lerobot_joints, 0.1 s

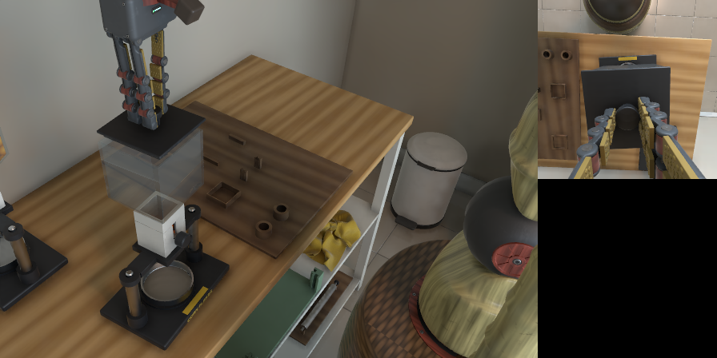R joints -21 0 21 91 0 69 7, 517 185 1249, -1 0 -100, -23 97 0, 28. Torso joints 295. Camera -21 565 1674, 48 -59 -65, -74 -67 6
{"j1.pos": -20.6, "j2.pos": -0.1, "j3.pos": 21.2, "j4.pos": 90.7, "j5.pos": 0.1, "j6.pos": 68.5, "j7.pos": 7.2, "grip.pos": 21, "t1.pos": 294.7}

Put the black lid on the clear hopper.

{"j1.pos": -21.0, "j2.pos": -0.1, "j3.pos": 21.3, "j4.pos": 90.7, "j5.pos": 0.1, "j6.pos": 68.3, "j7.pos": 7.5, "grip.pos": 15, "t1.pos": 294.7}
